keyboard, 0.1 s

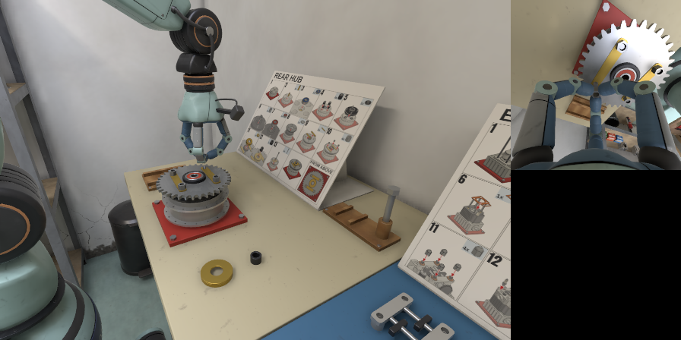R -109 233 551, 0 100 -1, -88 0 -48, 9, tips 0 -12 132, 11 6 132, -11 6 132. Base. Camera 345, 0 42 91, 100 -1 0

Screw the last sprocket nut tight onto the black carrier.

> a1 f2 w1 x9
